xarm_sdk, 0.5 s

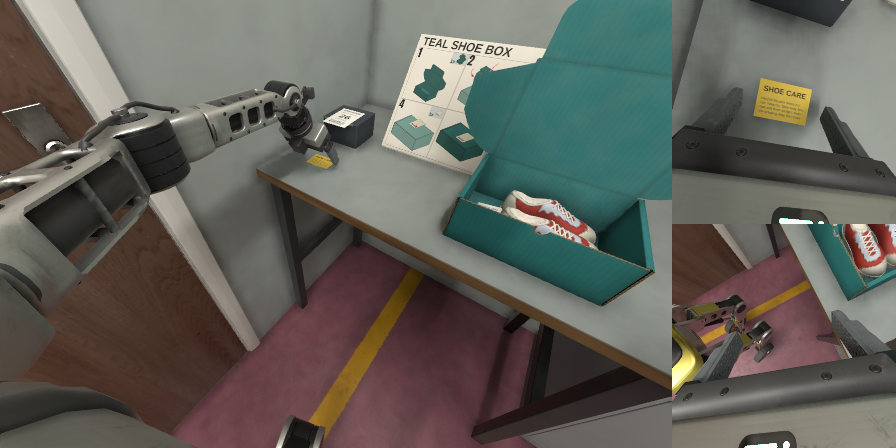R 268 -288 1052, 31 44 -84, 82 -58 0, 110. L 712 254 849, 51 -15 -85, -27 -96 0, 96. Base. Head 17 45. Camera 118 24 1216, 68 21 -71, 29 -96 0
right.set_servo_cartesian([267.8, -288.0, 1051.9, 179.9, -32.9, 54.8])
right.set_gripper_position(850)
left.set_servo_cartesian([711.5, 254.3, 849.5, 179.7, -31.9, -15.6])
left.set_gripper_position(744)
base.move(0.0, 0.0, 0.0)
head.move(17.0, 45.0)

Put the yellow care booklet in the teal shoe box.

right.set_servo_cartesian([267.7, -288.0, 1051.9, 179.9, -32.9, 54.8])
left.set_servo_cartesian([719.6, 251.4, 833.5, 180.1, -32.0, -15.7])
left.set_gripper_position(489)
